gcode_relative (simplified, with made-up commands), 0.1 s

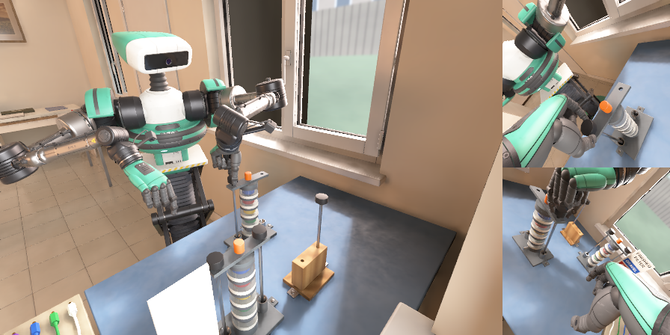R 453 -74 214, 1 -1 -100, 76 64 1, 49, tips 15 3 124, 15 90 125, 6 44 75, -10 40 66, -22 39 59. L 451 134 253, 0 -2 -100, 99 -11 0, 15, tips 15 -27 124, 15 -67 125, 7 -45 62, -10 -43 56, -22 -42 51. Base. Camera 1095 -56 583, -85 33 -41, 38 92 -5

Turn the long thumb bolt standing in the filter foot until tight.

T2 G91 G1 X0.0 Y0.0 Z0.0 A0.0 B0.0 C0.0 S0.6
T2 M100 (thumb) -1.0 11.0 3.0
T2 M100 (index) -2.0 -11.0 3.0
